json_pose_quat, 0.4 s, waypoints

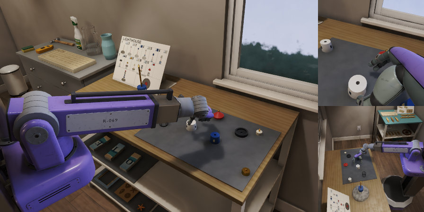R 662 -1 872, -6 47 -88, 99 13 0, 66, tips 15 7 122, 24 88 123, 6 88 123, -8 32 78, -18 32 71. Camera 23 -703 1565, 45 71 -54, 81 -58 -9
{"arm": {"position": [0.662, -0.001, 0.872], "rotation": [0.182, -0.639, -0.730, -0.160], "gripper": 0.066, "thumb": [0.015, 0.007, 0.122], "index": [0.024, 0.088, 0.123], "middle": [0.006, 0.088, 0.123], "ring": [-0.008, 0.032, 0.078], "little": [-0.018, 0.032, 0.071]}}

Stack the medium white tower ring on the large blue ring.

{"arm": {"position": [0.662, 0.003, 0.869], "rotation": [0.181, -0.640, -0.730, -0.159], "thumb": [0.015, 0.008, 0.122], "ring": [-0.009, 0.031, 0.078]}}
